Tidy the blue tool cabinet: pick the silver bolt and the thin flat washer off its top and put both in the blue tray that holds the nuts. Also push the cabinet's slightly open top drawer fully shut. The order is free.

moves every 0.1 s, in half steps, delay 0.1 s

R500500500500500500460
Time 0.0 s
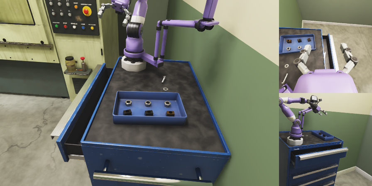C535 R475532409473550418404476517082

R494504497502498502460
R485512495501494504460
R475522491503488505500
R466530487505484507500
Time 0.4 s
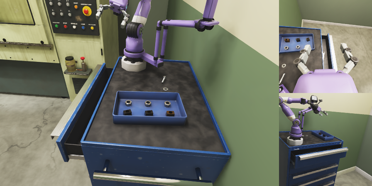C535 R472535407475551417405473512075

R458534484504480509460
R449542480504476511460
R437552478506472513460
R434558483507468516460
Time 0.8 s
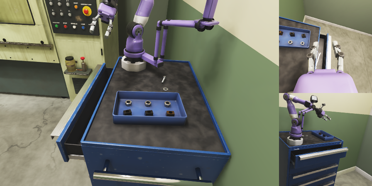C535 R461544403486553416407465494042

R438564492507468518460
R444570504509468518466
R450576515509470518500
R455578524509470516500
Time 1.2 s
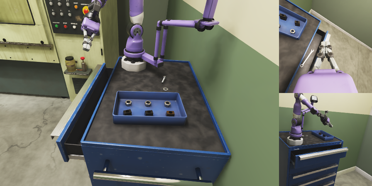C535 R448559403499556417416454470000

R458580529509470516500
R458580531509470518500
R460580531509470518500
R458580531509468516500
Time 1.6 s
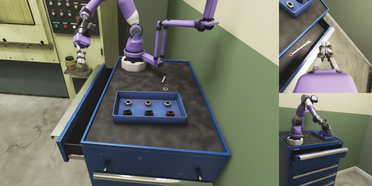C535 R439577410511562422432447449000

R458580529509470516500
R458580531509470518500
R458580531509470518500
R462580527509470518500
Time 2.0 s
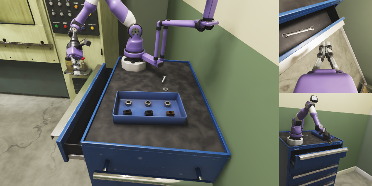C535 R429595416521568429454443432000

R467580526509470516500
R476578520509472516500
R485572513509476516500
R495554507506482511500
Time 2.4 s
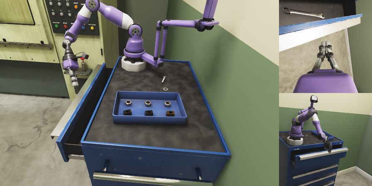C535 R424612421527575439477444421000

R500534502505488507500
R500518500
hold
hold
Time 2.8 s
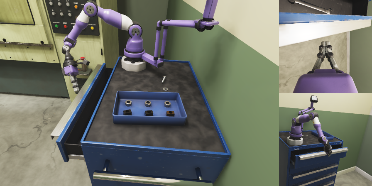C535 R424617421528577442483445419000

hold
R519498497
R537500497
R556500494
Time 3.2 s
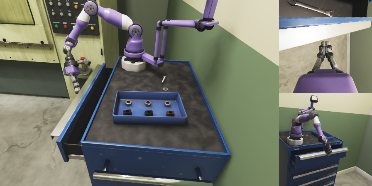C535 R427617421527577442483444419000

R574500494500498500500
R585500494
R579500492
R570500495
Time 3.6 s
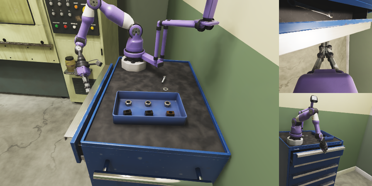C535 R443617419526577442484444419000

R558500497
R539500497
R521498498
hold
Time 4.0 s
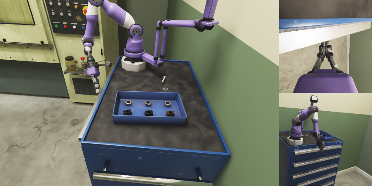C535 R452617419526577442483444419000

R506500499
hold
hold
R502484498503494496500
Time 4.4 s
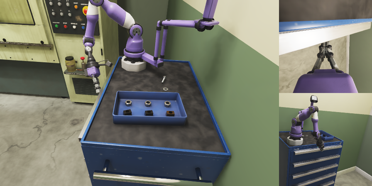C535 R452617419526577442484444419000

R501466494507488495500
R512444482511480494500
R526426470515472495500
R538420462519470495500
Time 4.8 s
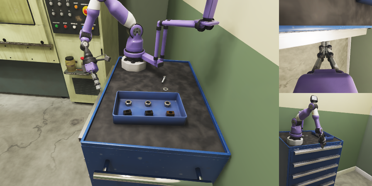C535 R455606415536581453494452413000

R549420458519470495500
R560426462519468495500
R570436473519468495500
R584452485517468495500
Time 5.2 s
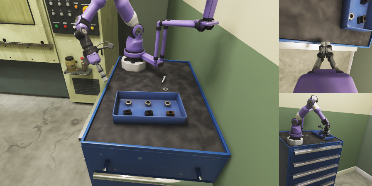C535 R468590408547585476515466407000

R598468500518468493500
R604474507520468494500
R606476510520470494500
R606476512520470494500
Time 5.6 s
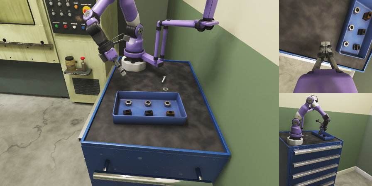C535 R490584409552585500535478409000

R606478512518468493500
R603484515518468493500
R598494522520468494500
R587516537520468494500
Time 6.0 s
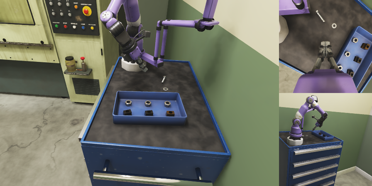C535 R513581413552582525556489418000

R576538549520470494500
R569552556519470495500
R563554557517472495532
R547542543513478496500
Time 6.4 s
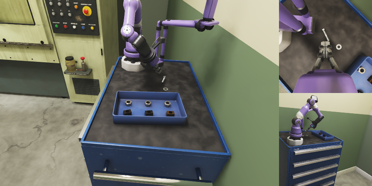C535 R528591425546575548573498432000

R531528528509484498500
R515514515
R503504505502498498500
hold
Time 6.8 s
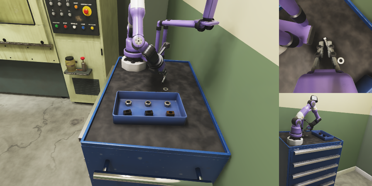C535 R532595429543572554578500438032

hold
hold
hold
R506506499500494500500
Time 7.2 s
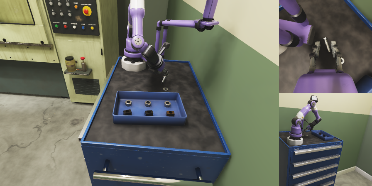C535 R532595429543572554578500438032

R513512498500488500500
R510516500498490500500
R505520505
R505528507500500500500
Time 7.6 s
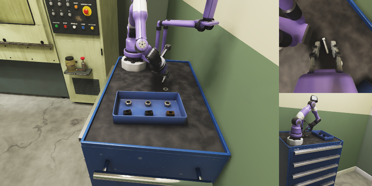C535 R534598429540572557582500443032

R505532507500500500468
R503522505
R502510502
R502504502
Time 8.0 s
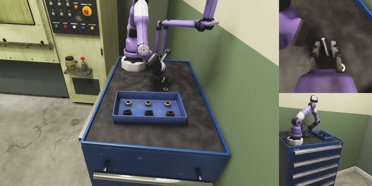C535 R535603430540572557582500443032

hold
hold
hold
hold
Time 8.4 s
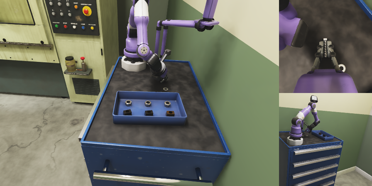C535 R535603430540572557582500443008

hold
R497486495500506500500
R494472489500514500500
R489458471500524500500
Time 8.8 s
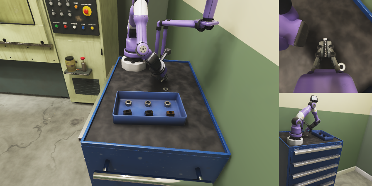C535 R535600429543572554579500438008

R485452452502532500500
R480460435502536500500
R476472424500536500500
R473482418500538500500
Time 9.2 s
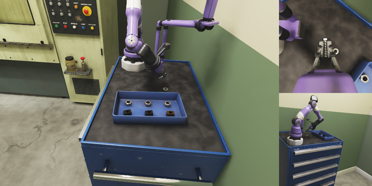C535 R530591416555572542560500420008

R473488416500538500500
R474492414498538500500
R472494413498538500500
R472494411500538500500
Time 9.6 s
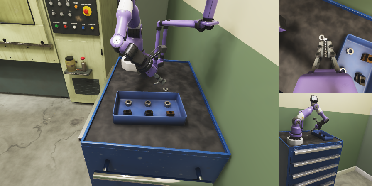C535 R524589397565572525535500407008

R472496411500538500500
R471504415498538500500
R472510419498536500500
R479512437498528500500
